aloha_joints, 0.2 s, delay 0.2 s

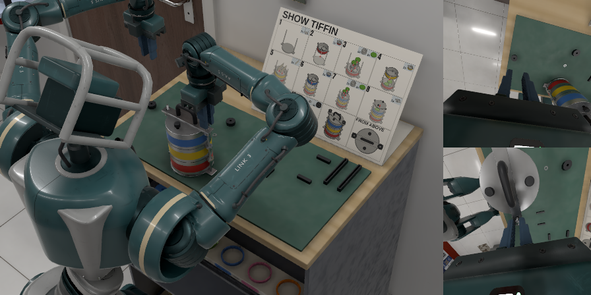R joints 118 16 -94 96 -63 91 -10, 390 -2 188, 0 0 -100, 100 -1 0, 11. L joints 131 43 -125 79 -62 91 27, 512 308 199, 1 0 -100, -1 -100 0, 21. Torso joints 359. Base. Camera -457 -809 1177, 55 49 -68, 63 -77 -6
[2.283, 0.755, -2.181, 1.387, -1.076, 1.589, 0.468, 0.19, 2.052, 0.274, -1.643, 1.684, -1.107, 1.580, -0.170, 0.10, 0.359, 0.000, 0.000, 0.000]

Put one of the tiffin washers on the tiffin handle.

[2.282, 0.755, -2.181, 1.385, -1.076, 1.589, 0.466, 0.19, 2.039, 0.274, -1.652, 1.690, -1.120, 1.568, -0.168, 0.00, 0.359, 0.000, 0.000, 0.000]
